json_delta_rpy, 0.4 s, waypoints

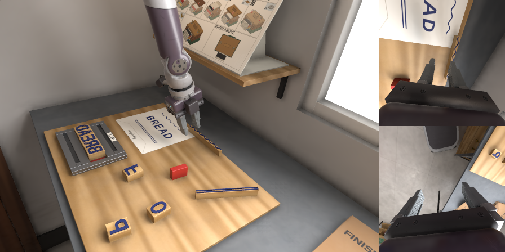R 347 -51 286, 0 0 -100, 0 100 0, 94. L 325 594 84, 14 23 -96, 50 82 27, 35. Base. Camera 569 -28 514, -31 78 -54, 91 40 6

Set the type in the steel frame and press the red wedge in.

{"right": {"position": {"x": -0.1, "y": -0.1, "z": 0.0}}, "left": {"position": {"x": 37.4, "y": 32.3, "z": -6.5}, "rotation": {"roll": 3.1, "pitch": -2.1, "yaw": 0.2}}}
